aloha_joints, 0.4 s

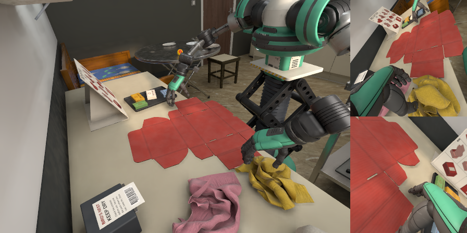R joints 56 46 -71 102 46 -64 40, 492 -136 828, -17 -6 -98, 94 30 -18, 96, tips 15 -12 123, 21 102 125, 4 106 125, -13 107 122, -28 104 102. L joints -5 51 22 97 83 -83 -58, 400 438 884, -1 1 -100, -64 77 1, 51, tips 15 -14 125, 21 -80 126, 4 -80 126, -12 -81 122, -28 -84 110. Torso joints 289. Base. Camera 717 743 1298, -18 -82 -54, -96 26 -8
[-0.086, 0.882, 0.391, 1.687, 1.441, -1.448, -1.006, 0.53, 0.015, -0.014, 0.125, 0.021, -0.080, 0.126, 0.004, -0.080, 0.126, -0.012, -0.081, 0.122, -0.028, -0.084, 0.110, 0.975, 0.810, -1.241, 1.787, 0.797, -1.119, 0.691, 1.00, 0.015, -0.012, 0.123, 0.021, 0.102, 0.125, 0.004, 0.106, 0.125, -0.013, 0.107, 0.122, -0.028, 0.104, 0.102, 0.289, 0.000, 0.000, 0.000]

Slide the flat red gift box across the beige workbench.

[-0.079, 0.889, 0.355, 1.899, 1.225, -1.377, -0.474, 1.00, 0.016, 0.012, 0.123, 0.021, -0.103, 0.126, 0.004, -0.106, 0.125, -0.013, -0.106, 0.122, -0.028, -0.103, 0.103, 0.975, 0.809, -1.241, 1.786, 0.797, -1.120, 0.690, 1.00, 0.015, -0.013, 0.122, 0.021, 0.105, 0.124, 0.003, 0.107, 0.125, -0.012, 0.106, 0.122, -0.028, 0.105, 0.102, 0.289, 0.000, 0.000, 0.000]
